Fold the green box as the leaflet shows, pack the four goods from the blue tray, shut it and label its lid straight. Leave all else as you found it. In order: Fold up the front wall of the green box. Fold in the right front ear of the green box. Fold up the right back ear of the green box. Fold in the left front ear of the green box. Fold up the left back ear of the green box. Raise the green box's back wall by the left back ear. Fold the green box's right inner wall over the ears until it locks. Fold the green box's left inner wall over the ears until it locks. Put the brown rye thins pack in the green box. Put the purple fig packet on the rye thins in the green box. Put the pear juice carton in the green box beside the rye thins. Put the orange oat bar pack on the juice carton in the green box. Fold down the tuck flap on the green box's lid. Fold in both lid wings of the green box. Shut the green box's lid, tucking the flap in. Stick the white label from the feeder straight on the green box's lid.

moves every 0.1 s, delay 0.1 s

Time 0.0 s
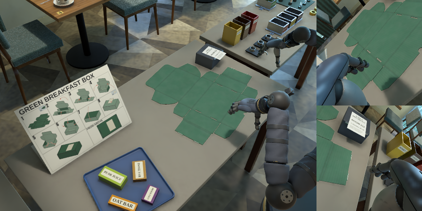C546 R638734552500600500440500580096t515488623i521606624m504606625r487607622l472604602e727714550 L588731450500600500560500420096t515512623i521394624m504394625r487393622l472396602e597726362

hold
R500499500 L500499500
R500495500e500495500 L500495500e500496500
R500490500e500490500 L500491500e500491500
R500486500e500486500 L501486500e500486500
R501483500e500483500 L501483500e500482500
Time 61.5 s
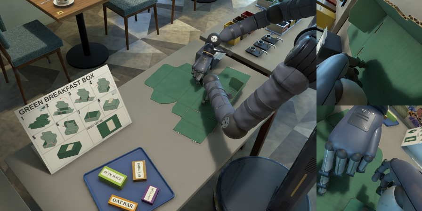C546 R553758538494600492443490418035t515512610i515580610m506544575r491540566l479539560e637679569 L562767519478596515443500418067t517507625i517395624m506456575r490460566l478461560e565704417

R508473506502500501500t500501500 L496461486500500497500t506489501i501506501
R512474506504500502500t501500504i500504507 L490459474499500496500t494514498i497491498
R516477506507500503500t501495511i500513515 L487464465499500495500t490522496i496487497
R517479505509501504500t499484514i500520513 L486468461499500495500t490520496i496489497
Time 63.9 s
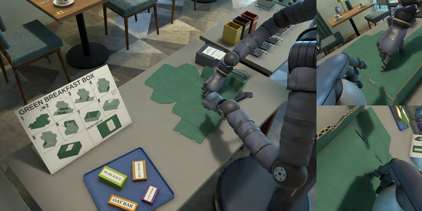C546 R562767518477596514442499418074t512484621i512601625m506544575r491540566l479539560e644684568 L562740472516593533552521417072t515512623i515395624m506456575r490460566l478461560e592693363

Rt505508503i506509498 L511506496504482496500e563506510
Rt505508503 L511505496504483496500e562502512
Rt505509503i506506498 L510505496504484496500e557498514
Rt505510503 L508505497503486497500e549495515
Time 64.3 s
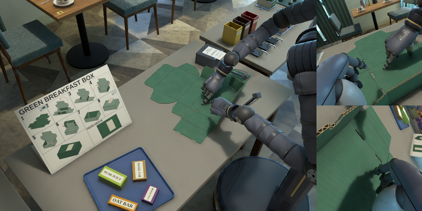C546 R561768518478596515442500419075t514484622i514606623m506544575r491540566l479539560e644685568 L567741470511589543573522435072t515512623i515395624m506456575r490460566l478461560e618695366

L504503499501491498500e530496510
Rt504511503 Le511498504
Rt505511504i505504499
Rt505512504 L496502502
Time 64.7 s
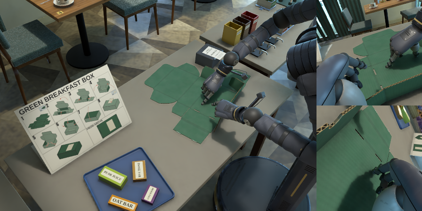C546 R561767519478596516442500419075t515485622i515607623m506544575r491540566l479539560e644685567 L570742469508588546580521444072t515512623i515395624m506456575r490460566l478461560e631693370

L497502502500500500500
L497501502
Ri505502499
Rt505512504
Ri505501500
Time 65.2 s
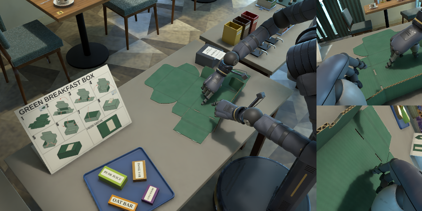C546 R561768519478596516442500419074t515486622i515608623m506544575r491540566l479539560e644685568 L569742469508588546580522444072t515512623i515395624m506456575r490460566l478461560e631693370

hold
Rt505513504
Rt505514504i505501500
hold
Rt505515504i505500500
hold
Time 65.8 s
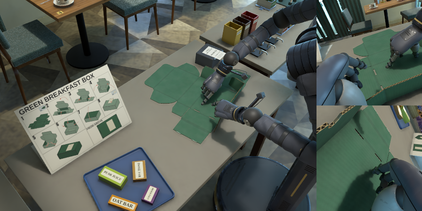C546 R561767519478596516442500419075t515485622i515607623m506544575r491540566l479539560e644685568 L569742469508588546580522444072t515512623i515395624m506456575r490460566l478461560e631693370

hold
Rt505517505i505500500
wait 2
Rt505518505i505499500
hold
Rt505518505i504499500
Rt505519505i504500500
Ri504500500
hold
Rt505520505i504501500
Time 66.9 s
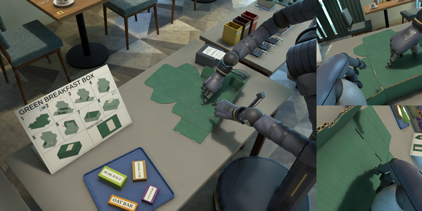C546 R561768519478596516442500419074t515486622i515607623m506544575r491540566l479539560e644685568 L569742469508588546580522444072t515512623i515395624m506456575r490460566l478461560e631693370

hold
Rt505521505
Ri504501500
hold
Ri504500500
Rt505521505
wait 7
Ri503500500
Rt505520505
L496508502
L495521503502501500500
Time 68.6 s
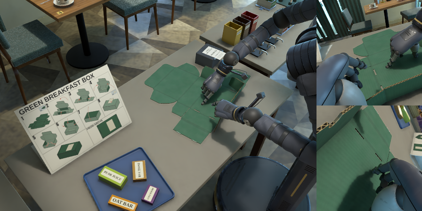C546 R561768519478596516442501419074t515487623i515608623m506544575r491540566l479539560e644685568 L569742469508588546580522444072t515512623i515395624m506456575r490460566l478461560e631693370

L493534505503501500500
Ri504501499 L490543506504501500500
L485538505503501500500
Rt506520504 L475521500502500500500
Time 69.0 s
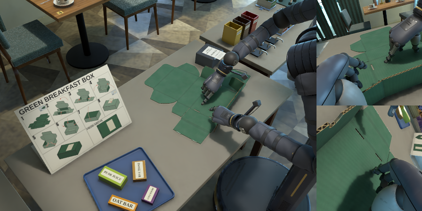C546 R562768519478596516442500419074t515487623i515607623m506544575r491540566l479539560e644685568 L568755471508586550579525444072t515512623i515395624m506456575r490460566l478461560e624696370

L467506499501500500500
Rt506519504 L465500501
Rt505520504 L465498506
L467497512
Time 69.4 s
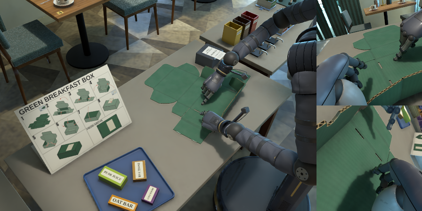C546 R561767519478596517442501419074t515486622i515608623m506544575r491540566l479539560e644685567 L558759470508585552579526445072t515512623i515395624m506456575r490460566l478461560e610698369

L470498519
L475498525
Rt505521505 L481498529
L488498532t500498501
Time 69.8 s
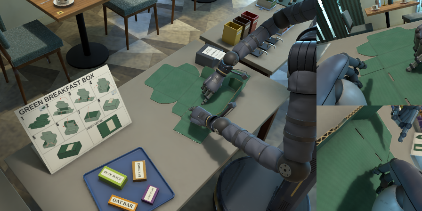C546 R561767519478596517442501419074t515486622i515608623m506544575r491540566l479539560e644685567 L545758477508585552579526444074t515514622i515395624m506456575r490460566l478461560e601702375

Ri503502499 L496500534
L505501533t501496501
L512504530
L518508526t502496501
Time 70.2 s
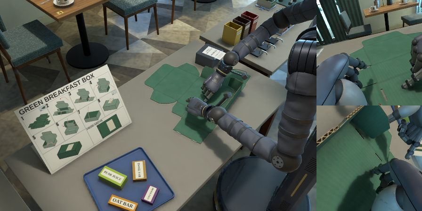C546 R561768519478596516442501419074t515487623i515608623m506544575r491540566l479539560e644685568 L544757491508585552579526444074t514514622i515395624m506456575r490460566l478461560e602708387

L521511521
L523514514
L519512508
L509507504t501500499
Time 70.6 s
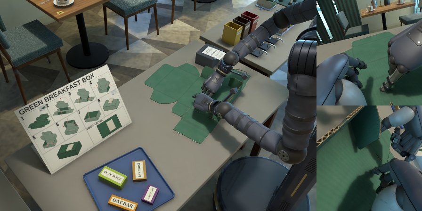C546 R561768519478596516442501419074t515487623i515608623m506544575r491540566l479539560e644685567 L552760499508585552579526444070t515510623i515395624m506456575r490460566l478461560e611710396

hold
Rt506521505 Lt501499500
Lt502499500
Ri504502499 Lt501499500
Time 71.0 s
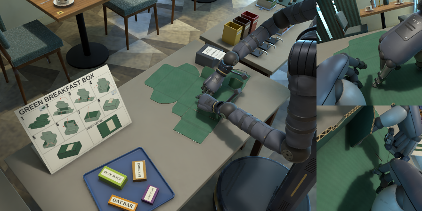C546 R561768519478596516442501419074t515487623i515608623m506544575r491540566l479539560e644685567 L556762500508585552579526444069t516509623i515395624m506456575r490460566l478461560e613710397

Ri504502499 Lt501500500
Rt506520505 L496503502
L496504502
hold
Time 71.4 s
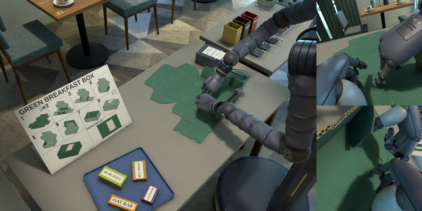C546 R562768519478596516442501419074t515487623i515608623m506544575r491540566l479539560e644685568 L556762500508585552579526444067t516507623i515395624m506456575r490460566l478461560e613710397

hold
Rt506519505 L497502501t500501500
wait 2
Rt506518504
Lt499500500
Rt506518504
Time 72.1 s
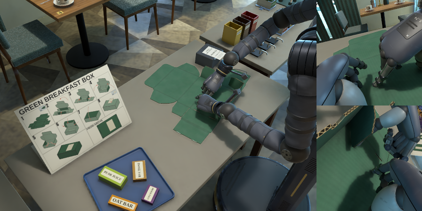C546 R561768519478596516442501419073t515487623i515608623m506544575r491540566l479539560e644685568 L556762500508585552579526444067t516507623i515395624m506456575r490460566l478461560e613710397

hold
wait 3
Ri503503499
Rt506519505
Lt501501500
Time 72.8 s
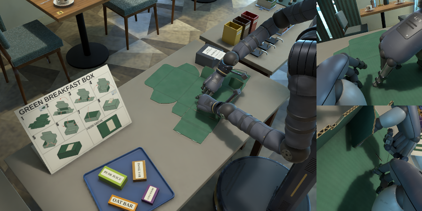C546 R561767519478596517442501419074t515486622i515608623m506544575r491540566l479539560e644685567 L556762500508585552579526444067t515507624i515395624m506456575r490460566l478461560e613710397

R503519501t506519505
L493501500
L481501496
Ri503502499 L471500489
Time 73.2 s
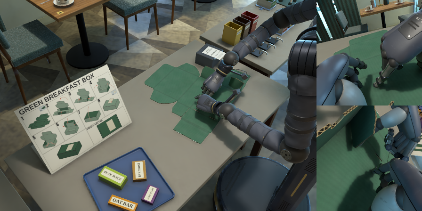C546 R562768519478596516442501419073t515487623i515608623m506544575r491540566l479539560e644685568 L555762500508585552579526444067t516507624i515395624m506456575r490460566l478461560e612710396

L470497481t500502500
Rt506517504i503501499 L476489478t500504500
L483474482t499504500
L489462489499501500500
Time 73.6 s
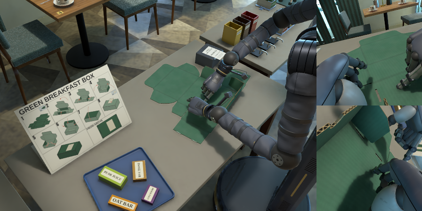C546 R561768519478596516442501419074t515487622i515607623m506544575r491540566l479539560e644684568 L544758491508585552579526444070t516510623i515395624m506456575r490460566l478461560e602709389

Ri504502499 L491457496499504501500t500501500
L491464500499508502500t500493502i500506502
L490481502498513504500t500486501i500511501
Ri504502499 L489497503497516505500t500489501i500511501
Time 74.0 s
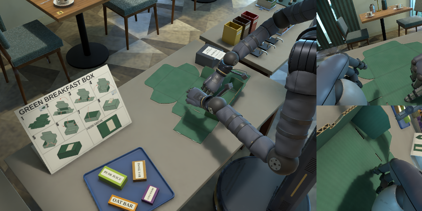C546 R561767519478596516442501419074t515486622i515607623m506544575r491540566l479539560e644685567 L541741489510586550573528438067t515508624i515398625m506456575r490460566l478461560e596706382

Rt507519505 L488504503496517505500t500491498i500511496
L489505504496518505500t500492494i500512489e451480492
Ri504503499 L489505504497518505500t500489487i501514483
L489506503497517505500t501489484i501511486
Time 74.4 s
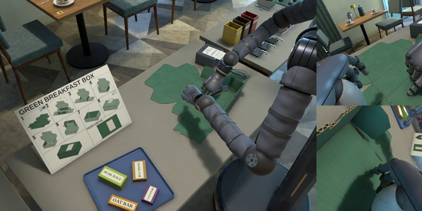C546 R561768519478596516442500419074t515487622i515607623m506544575r491540566l479539560e644685568 L538742489514590542552529420042t516493621i515416618m506456575r490460566l478461560e575698377

L489506503497517506500t501490488i500503493
L490505503497517505500t500495493i500502498
L489505504497518505500t499501500i500502499
L490505504497518505500t500495499i501509498m500500498r500500499l501499498
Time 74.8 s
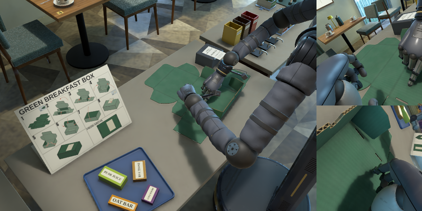C546 R561768519478596516442501419074t515487623i515608623m506544575r491540566l479539560e644685568 L534744490516593534527529408028t516482607i516424608m506456575r490460566l478461560e559689378

Rt506518504 L490505504497518505500t500499499i500501500m500500499r500500501l501500500
L491505504496518506500
L491505504496517506500t500501500m500500501r500500501l500500501
Rt506518504i503503499 L490505504497517505500
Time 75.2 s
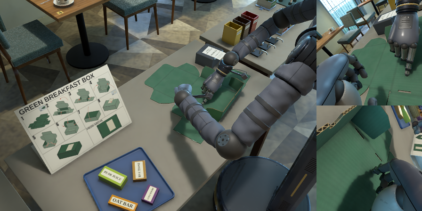C546 R561767519478596517442501419074t515486623i515608623m506544575r491540566l479539560e644685568 L531745490515596525499525403026t516481606i516426607m506456573r490460566l479461560e552687384

L490506504497518505500
L490506504496518506500
Ri503502499 L490506504496517506500
Ri503502499 L490506504497517505500
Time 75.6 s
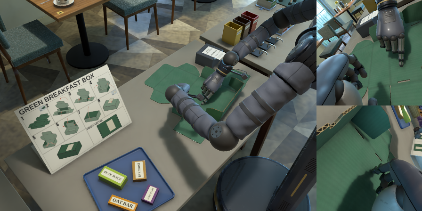C546 R561767519478596517442501419074t515487622i515608623m506544575r491540566l479539560e644685568 L528747491512598517472520406026t516481607i516425607m506456574r490460566l479461560e547687392

Rt506519505i503502499 L490508504497517505500
L489516503496516505500
L486530502497513504500
L485540501498510503500
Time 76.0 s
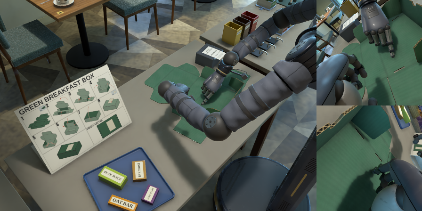C546 R561768519478596516442501419074t515487623i515608623m506544575r491540566l479539560e644685568 L524752491507599510449512415026t516481607i516425607m506456574r490460566l479461560e544687402

L487542500
L490534500
L493519500
Rt507518504
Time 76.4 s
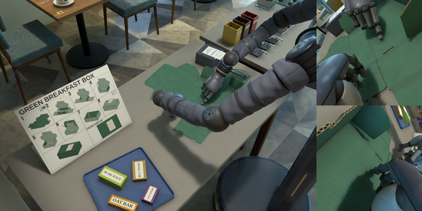C546 R561768519478596516442501419074t515487623i515608623m506544575r491540566l479539560e644685568 L521766491506599509443511418026t516481607i516425607m506456574r490460566l479461560e545690414

hold
Rt507518504
L498506503
L499514507
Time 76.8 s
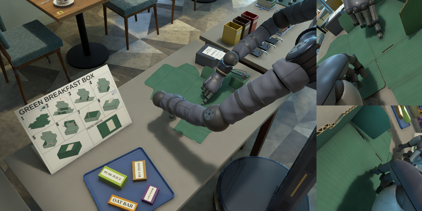C546 R561767519478596516442501419074t515486622i515608623m506544575r491540566l479539560e644685568 L520767491506599509443511418026t516481607i516425607m506456574r490460566l479461560e545690414

L500517508
L499512506
Rt507519505 L499506504
L500505504
